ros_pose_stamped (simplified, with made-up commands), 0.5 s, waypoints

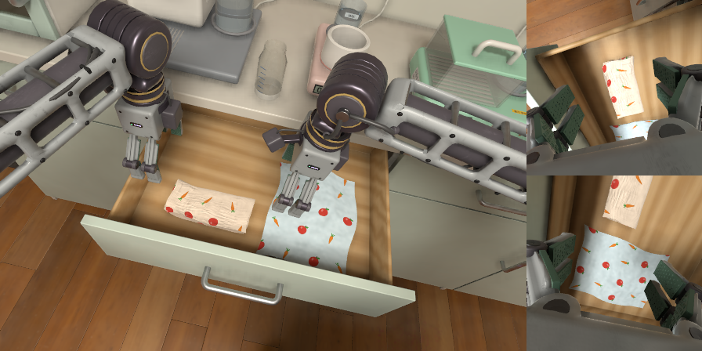R 509 248 866, 0 13 -99, 100 -1 0, 100. L 514 498 862, 0 0 -100, 100 -1 0, 100. Camera 188 304 1354, 55 -1 -83, 18 -98 13
right_pose: {position: {x: 0.5088, y: 0.2477, z: 0.8657}, orientation: {x: -0.708, y: -0.703, z: -0.048, w: 0.045}}
right_gripper: {position: 0.1004}
left_pose: {position: {x: 0.5145, y: 0.4977, z: 0.8619}, orientation: {x: 0.711, y: 0.703, z: 0.000, w: 0.001}}
left_gripper: {position: 0.1003}

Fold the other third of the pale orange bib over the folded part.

finished: true
